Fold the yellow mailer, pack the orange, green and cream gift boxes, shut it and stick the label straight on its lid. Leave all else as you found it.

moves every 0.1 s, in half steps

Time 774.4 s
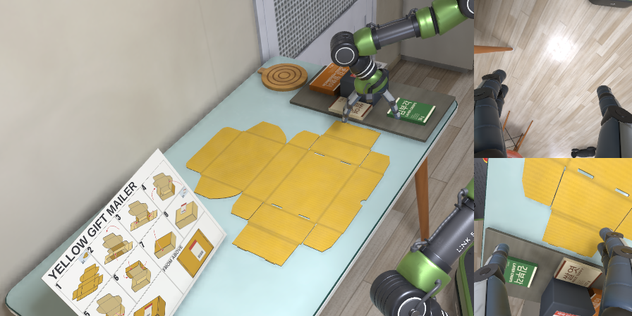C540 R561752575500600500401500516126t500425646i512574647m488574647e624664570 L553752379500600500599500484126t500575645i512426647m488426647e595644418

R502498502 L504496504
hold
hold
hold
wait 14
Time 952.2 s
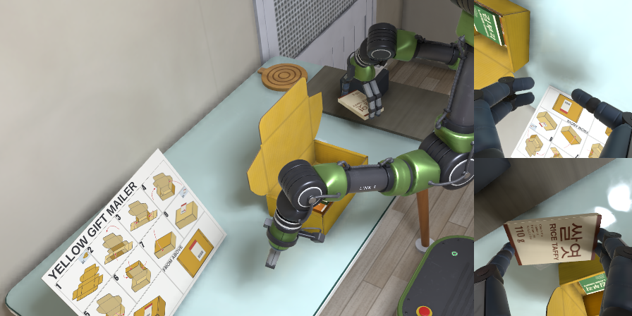C540 R554745580494600498546501411114t500436647i512567647m488567647e650706564 L487740459485583553460544419048t500533629i512468631m488468631e582706471

R456498352498560500500
R446498355496560502500
R436498359495560507500
R419498371491560511500
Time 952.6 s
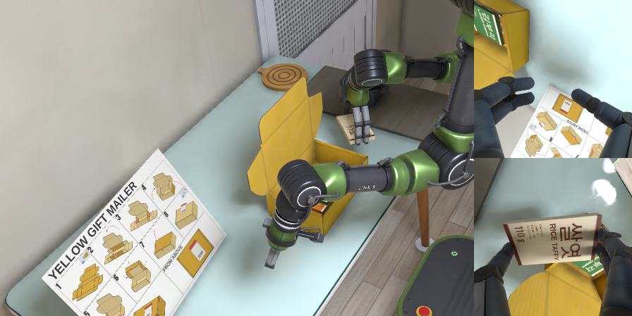C540 R545745555491600499512500401114t500436647i512567647m488567647e635703558 L487740459485583553460544419048t500533629i512468631m488468631e582706471

R404498383488560517500
R395500392488560519500
R396504401488556519500
R421522425494542505500
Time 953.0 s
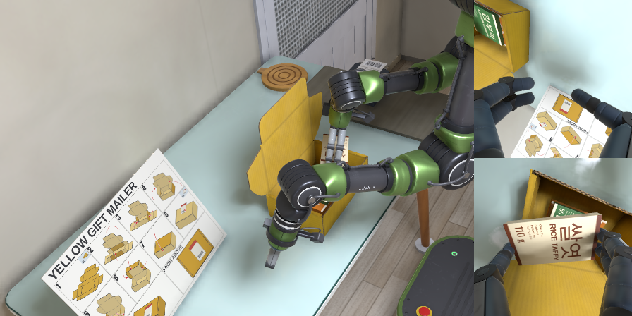C540 R527746535480598498477494403114t500436647i512567647m488567647e615695549 L487740459485583553460544419048t500533629i512468631m488468631e582706471

R449542455501526488500
R474558476505514473500
R487560487506508475500i500474503m500470503
R495556494502504484500
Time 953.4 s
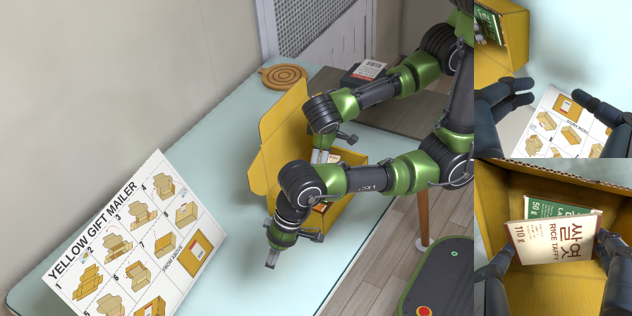C540 R520754529491600502465499407114t500436647i512567647m488567647e598682541 L487740459485583553460544419048t500533629i512468631m488468631e582706471

R502548498
R504538502
R504524502
R502514502
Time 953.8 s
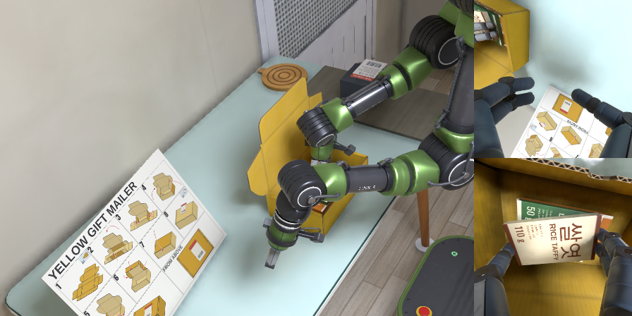C540 R520762529494600503464500407114t500435647i512567647m488566647e593676539 L487740459485583553460544419048t500533629i512468631m488468631e582706471

R502506500t500515503i500487503m500485503
Rt500501500i500500501m500500501
Rt500499500i500502500m500502500
Rt500498500i500502500m500503500
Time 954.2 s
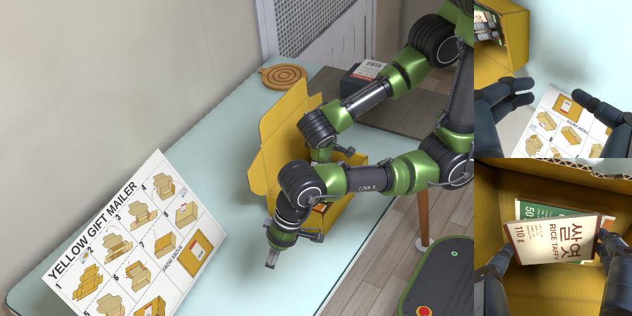C540 R520763529494600502464500407119t500433646i512569647m488569647e592675539 L487740459485583553460544420048t500533629i512468631m488468631e582706471

R504498502t500497501i500503500m500503500
Rt500497501
hold
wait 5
R506496501
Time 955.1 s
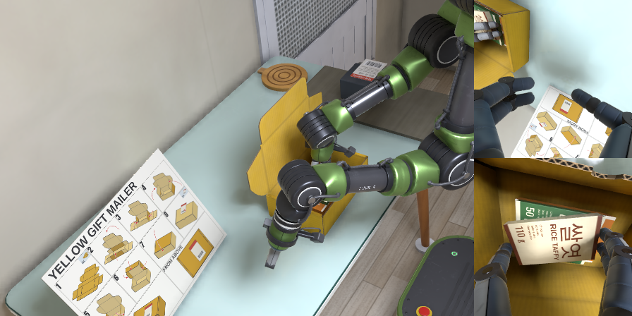C540 R520763529494600502464500407126t500430647i512572647m488572647e592675539 L487740459485583553460544420048t500533629i512468631m488468631e582706471

hold
Rt500499499
Rt500498499i500501500m500501500
Rt500497499
Rt500497499
R502494500
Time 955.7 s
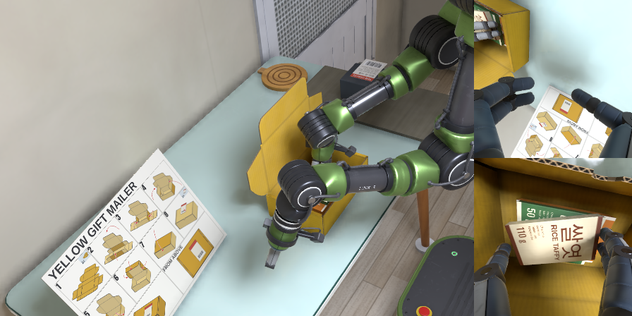C540 R520763529494600502464500407126t500427646i512573647m488573647e593676540 L487740459485583553460544420048t500533629i512468631m488468631e582706471

R502478500
R504458500500500502500
R504440502497500512500t500503501i500497501m500498501
R508428501494500525500t500499500i500501500m500501500
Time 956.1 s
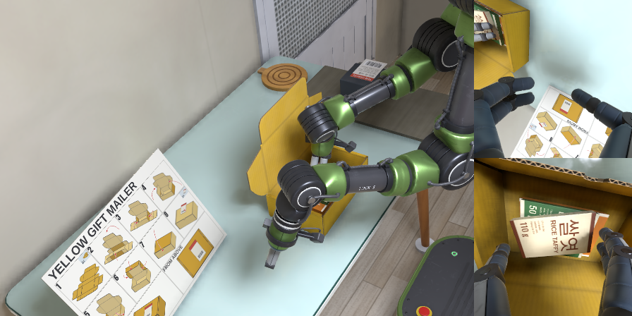C540 R520757529492600502464499407126t500426646i512573647m488573647e597680541 L487740459485583553460544420048t500533629i512468631m488468631e582706471

R521426506491500535500t500506503i500495502m500495502
R545430512490500541500t500505499i500495499m500495499
R568442518488500543500t500510499i500490499m500489499
R590460521490500543500i500492499
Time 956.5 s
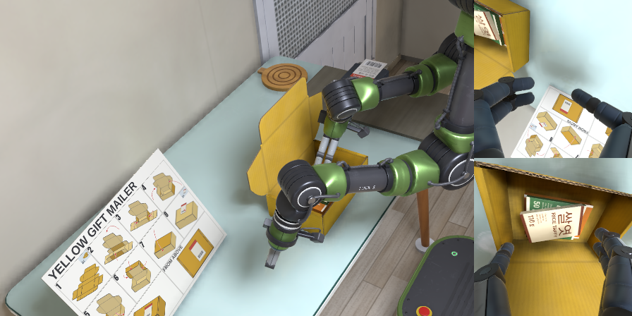C540 R525745530470595496466486407116t500433647i512566647m488566648e616695547 L487740459485583553460544420048t500533629i512468631m488468631e582706471

R586474522491500537500t500508499i500490499m500491499
R562486516t500510500i500489500m500489500
R529494509497500510500t500511500i500489500m500489500
Rt500511500i500488500m500488500
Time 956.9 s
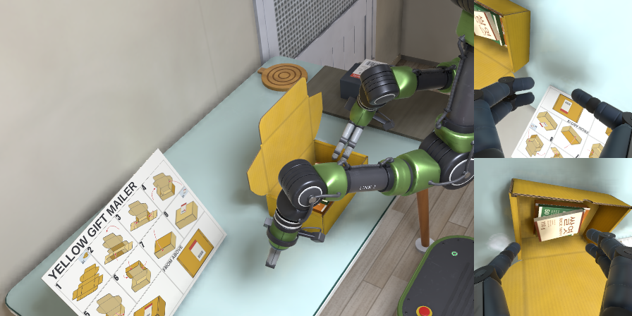C540 R536742533455589493469477408093t500444646i512554647m488554647e634703554 L487740459485583553460544420048t500533629i512468631m488468631e582706471

Rt500510500i500489498m500489498
Rt500511495i500489493m500488493
Rt500511491i500495497m500495497
R504494500t500505495i500495494m500495494 L504494502
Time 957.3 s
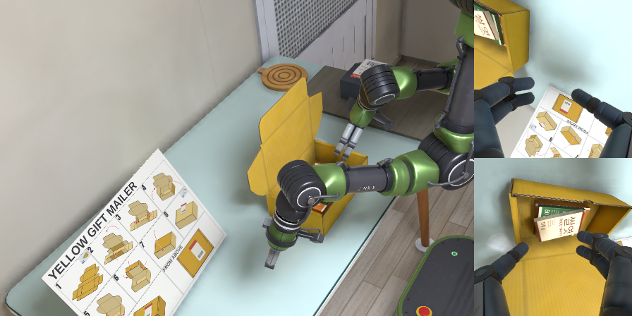C540 R536742533455589493469477408066t500458642i512541642m488540642e634703554 L487740459485583553460544420048t500533629i512468631m488468631e582706471

R504484500t500503500i500497499m500497499e500486500 L504484502e500486500
R502468500t500507500i500492497m500492497e500468500 L502468500e500468500
R502450500t500501499i500500501m500500501e500452500 L502448500e498452500
R502436500t500504498i500498500m500498500e498446498 L502436500e496446498
